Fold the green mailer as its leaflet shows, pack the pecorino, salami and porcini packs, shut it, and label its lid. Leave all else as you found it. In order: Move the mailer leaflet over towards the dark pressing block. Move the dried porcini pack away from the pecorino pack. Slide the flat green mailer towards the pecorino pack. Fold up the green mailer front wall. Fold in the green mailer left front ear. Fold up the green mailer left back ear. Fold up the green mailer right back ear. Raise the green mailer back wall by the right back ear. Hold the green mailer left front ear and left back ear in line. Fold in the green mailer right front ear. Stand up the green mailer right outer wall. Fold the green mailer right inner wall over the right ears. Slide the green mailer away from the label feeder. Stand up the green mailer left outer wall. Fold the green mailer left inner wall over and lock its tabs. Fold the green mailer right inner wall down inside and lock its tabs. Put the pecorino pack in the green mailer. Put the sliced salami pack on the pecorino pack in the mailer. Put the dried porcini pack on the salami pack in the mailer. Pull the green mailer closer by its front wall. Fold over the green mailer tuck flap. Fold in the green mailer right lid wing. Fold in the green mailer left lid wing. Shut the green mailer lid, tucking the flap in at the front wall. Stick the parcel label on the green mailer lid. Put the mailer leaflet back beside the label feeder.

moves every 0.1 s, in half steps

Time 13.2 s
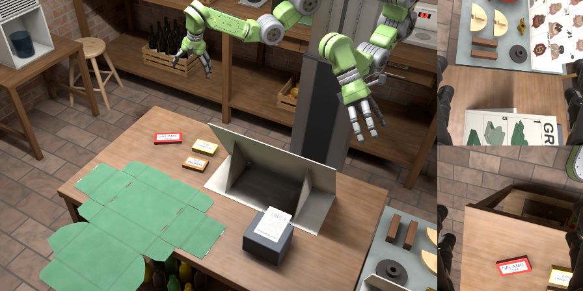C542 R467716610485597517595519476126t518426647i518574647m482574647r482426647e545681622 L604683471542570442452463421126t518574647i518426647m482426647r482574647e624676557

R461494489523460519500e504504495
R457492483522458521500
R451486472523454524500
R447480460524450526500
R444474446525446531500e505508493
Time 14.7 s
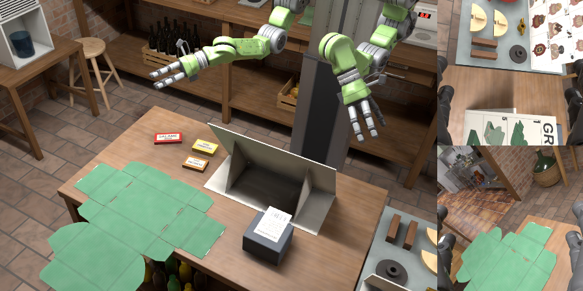C542 R445681531411520459473550582126t518426647i518574647m482574647r482426647e547688616 L605683471542570442452463421126t518574647i518426647m482426647r482574647e624676557

R551402385482452551500e499504491
R540398413473458548500e495500490
R528396438468462543500e487498489
R521398457469464542500e480496484
R515406472474464539500
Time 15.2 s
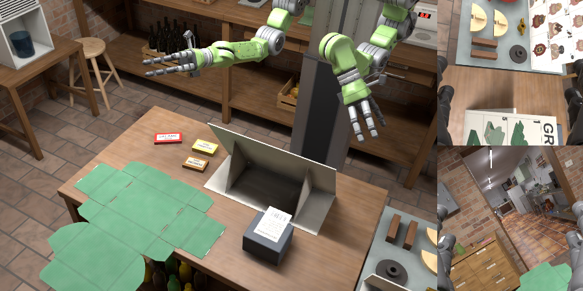C542 R455653511432473432429546553126t518426647i518574647m482574647r482426647e545688613 L605683471542570442452463421126t518574647i518426647m482426647r482574647e624677557

R514414480480464540500
R515428489487466538500e466492483
R519444490495466536500e463492484
R523462492502464535500e463490486
R526480493507462533500e460488487
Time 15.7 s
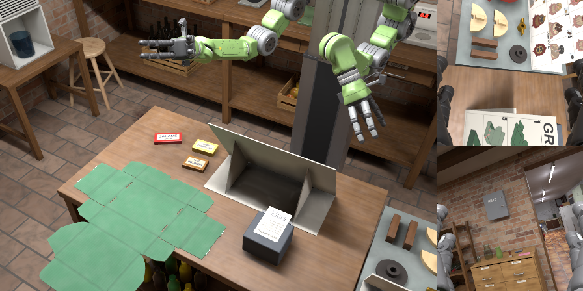C542 R460637507470452418405521523126t518426647i518574647m482574647r482426647e537685609 L605683471542570442452463421126t518574647i518426647m482426647r482574647e624677557

R527496497513464528500e461488489
R525510501518466526500e462488492
R522522504523466524500e462486494
R518536509529468520500
R513544516530472516500
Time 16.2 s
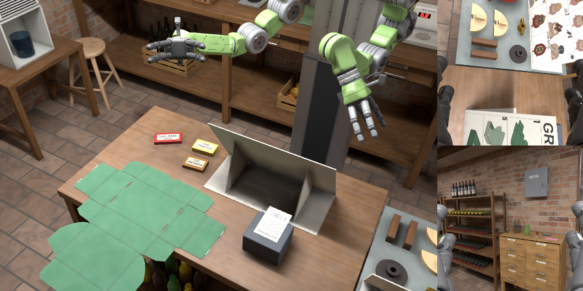C542 R467644507505466406400499495126t518426647i518574647m482574647r482426647e527682607 L605683471542570442452463421126t518574647i518426647m482426647r482574647e624676557

R509550521533474515500
R506554524534476513500
R500556528534480511500
R496558533535484509500
R495556536533486508500
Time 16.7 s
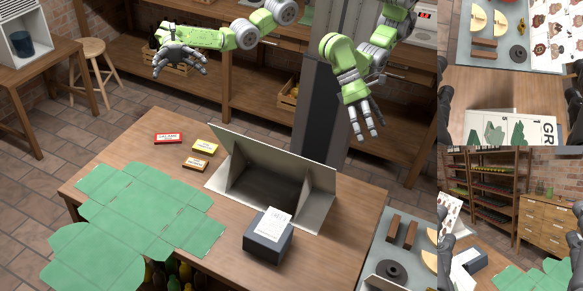C542 R467660514525497403403494475126t518426647i518574647m482574647r482426647e520678608 L604683471542570442452463421126t518574647i518426647m482426647r482574647e625676557

R492552538532488506500
R489550539532490506500
R489544539528492504500e475494503 Le498498499
R490540537526492504500
R491534535523494502500
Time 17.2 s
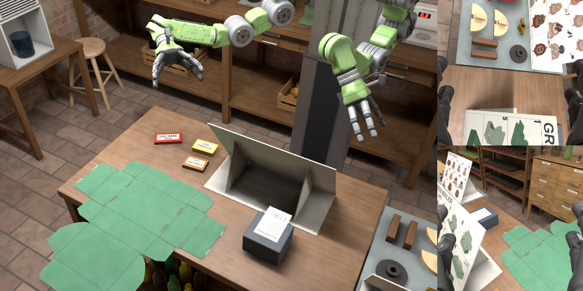C542 R464673524532523408406497466126t518426647i518574647m482574647r482426647e514676609 L604683471542570442452463421126t518574647i518426647m482426647r482574647e625676557

R492526531520496503500
R494522526516498502500
R495516519512498502500
R497510514508498501500
R501504509
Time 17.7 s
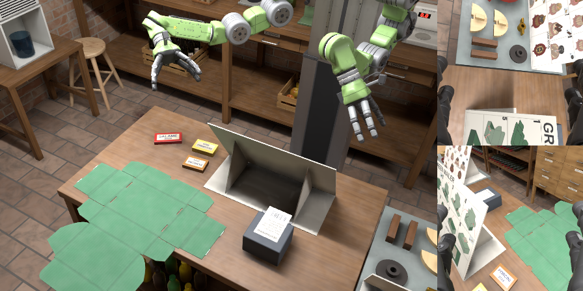C542 R461679530534534412407500464126t518426647i518574647m482574647r482426647e512674610 L604683471542570442452463421126t518574647i518426647m482426647r482574647e625676557

R503500503502500501500
hold
hold
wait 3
R504496501
R506496502
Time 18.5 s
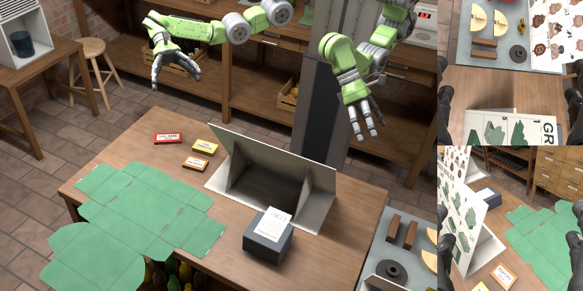C542 R462679530534534412407500464126t518426647i518574647m482574647r482426647e512674610 L604683471542570442452463421126t518574647i518426647m482426647r482574647e625676557

hold
hold
L500498500500496504500t500499500i500501500m500501500r500499500
L485488501500480523500t500494500i500506500m500506500r500494500
L470478499499462542500t500488500i500512500m500512500r500488500
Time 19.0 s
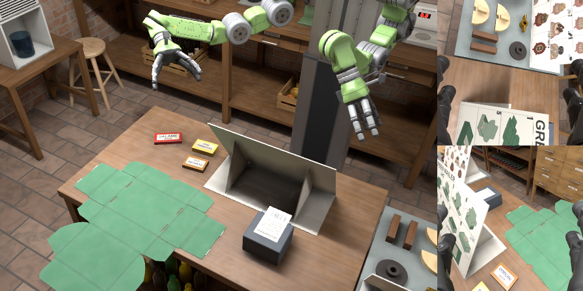C542 R462679530534534412407500464126t518426647i518574647m482574647r482426647e512674610 L602682471539574446465458417125t518570647i518430647m482430647r482570647e623675556

L458480499501452552500t500489500i500512500m500512500r500488500
L451488500504448551500t500491500i500511500m500511500r500489500e472454461
Re500498500 L451494500505446549500t500494500i500511500m500511500r500489500e472460461
Re498502499 L449498500505444547500t500495500i500511500m500511500r500489500e476460463
L451502500509442544500t500495500i500511500m500511500r500489500
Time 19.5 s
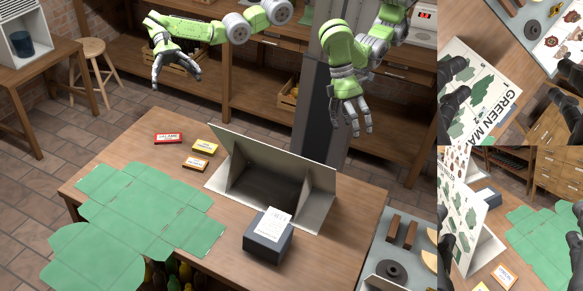C542 R462679530534534412407500464126t518426647i518574647m482574647r482426647e512674610 L588680471525590465528458413093t518557647i518448647m482448647r482552647e616662546

L451502500511440543500t500493500i500511500m500511500r500489500
L451504500513438539500t500492500i500511500m500511500r500489500e479464464
L451504500514438535500t500492500i500511500m500511500r500489500
Re498502499 L451506498517438532500t500491500i500512500m500512500r500488500e483468466
L451506500520436531500t500491500i500512500m500512500r500488500
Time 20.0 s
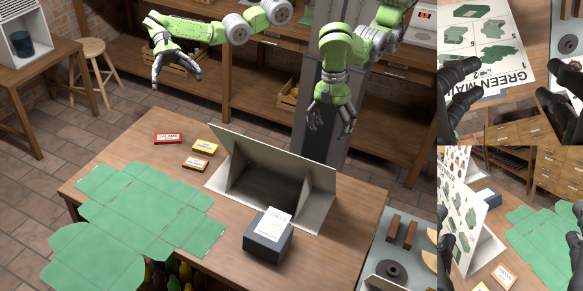C542 R462679530534534412407500464126t518426647i518574647m482574647r482426647e512675610 L575682471509598485576483438069t518547647i518462647m482462647r482538647e612651538

L451508500522436528500t500491500i500512500m500512500r500488500
L451510500523436524500t500491500i500511500m500511500r500489500e482474463
Re498500499 L453510499526436521500t500488500i500506500m500506500r500494500e483482461
Re498502499 L453510499528436517500t500488500i500504500m500504500r500496500e484486459
L451510498531436514500t500498499i500503499m500503499r500497499e480490458
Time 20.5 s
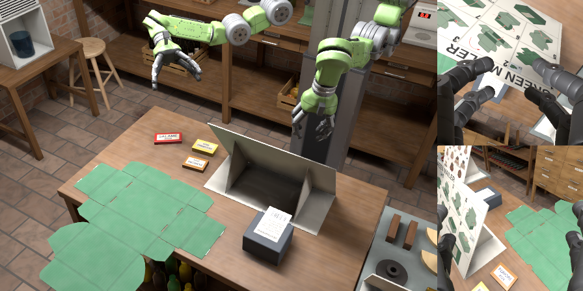C542 R462679530534534412407500464126t518426647i518574647m482574647r482426647e512675610 L559685472490599510599510498038t518529647i518475647m482475647r482525647e608644528

L451512500532436510500t500492498i500514496m500514496r500486496e480498458
L452512501535436509500t500497500i500501500m500501500r500499500e484500459
Re499494497 L452514501536438505500t500494499i500507498m500507498r500493498e484508459
L453512499540440502500t500498501i500493502m500493502r500507502e482504457
Re498496499 L453514499540440501500i500495501m500495501r500505501e482504459
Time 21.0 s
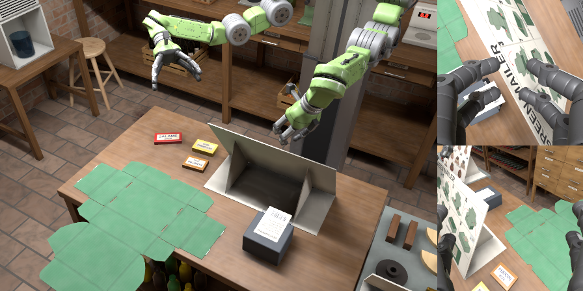C542 R462679530534534412407500464126t518426647i518574647m482574647r482426647e512675610 L544688472473591533583504555028t518524646i518480646m482480646r482520646e603643517

Re498496499 L453518499542442497500e482508459
L453518499545444494500
L457522501546446492500
L461526500544450491500
L478518502528470494500
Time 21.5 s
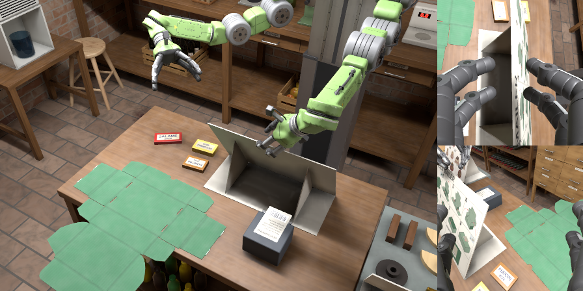C542 R462679530534534412407500464126t518426647i518574647m482574647r482426647e512674610 L532694472459575551548470582032t518524647i518476646m482476646r482524646e598640507

L495506502510488497500
hold
hold
hold
hold
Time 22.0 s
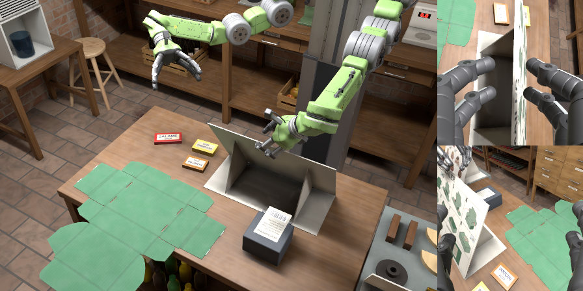C542 R462679530534534412407500464126t518426647i518574647m482574647r482426647e512674611 L531694472458575551546469583032t518524647i518476646m482476646r482524646e598640506

Re497496497 L506520513499502502500e503532508
R503498499e497494497 L510540523499504504500e508564518
Re497494497 L515546527e511568521
L517538524e512548520
L515534521500500500500e509532514
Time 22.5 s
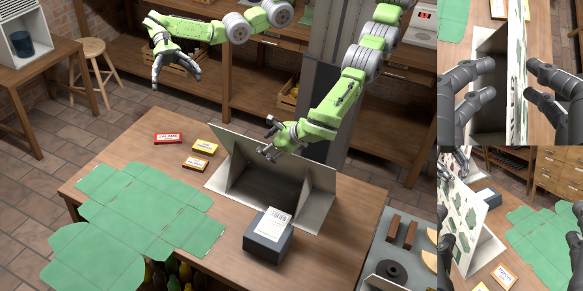C542 R462679530534534412407500464126t518426647i518574647m482574647r482426647e512673610 L534704477458575551547470583032t518524647i518476646m482476646r482524646e600652510

L512532520e506524511
L508518512e502514505
Le500504500
hold
hold
Lt500497500i500503500m500503500r500497500
